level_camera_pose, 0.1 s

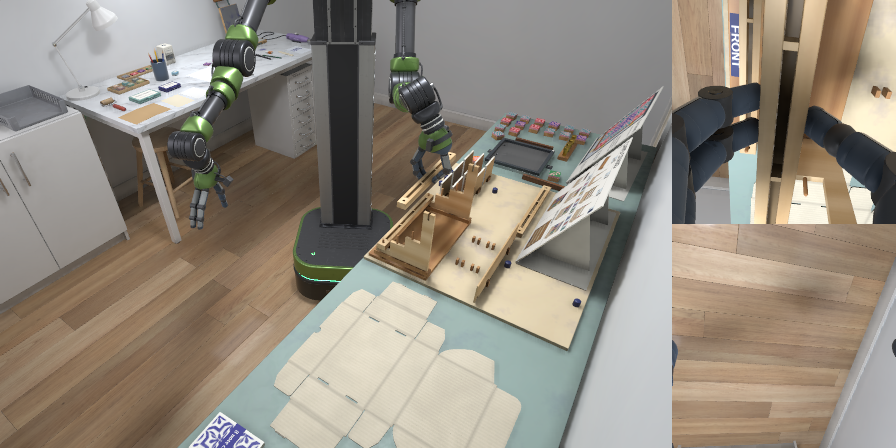R -388 778 1064, -5 98 -18, -32 -19 -93, 126, tips 0 -75 146, 12 74 147, -12 74 147. L 246 681 1084, -4 100 3, 81 5 -58, 20, tips 0 18 144, 12 -19 147, -12 -19 146. Base. Camera 914, -2 61 79, 100 3 0
R403694516495598482468481407126t500500500i500500500m500500500 L561670521496600503581505442020t500500500i500500500m500500500 B500500500

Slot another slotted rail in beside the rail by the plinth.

L559687520496600503581505442005t500478489i500521491m500522491
